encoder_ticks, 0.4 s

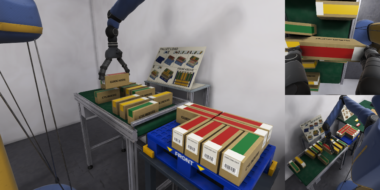R joints 89 56 -119 130 -66 -20 7, 504 -304 198, 1 0 -100, -89 45 -1, 152, tips 0 -99 172, 15 97 173, -15 97 173. Torso joints 926. Base. Camera -343 -879 372, 87 39 -30, 41 -91 -2
3061,2687,693,3526,1293,1821,2124,152,0,-99,172,15,97,173,-15,97,173,926,0,0,2048

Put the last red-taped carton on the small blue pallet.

3066,2861,666,3559,1302,1798,1978,152,0,-68,182,15,72,183,-15,75,181,928,0,0,2048
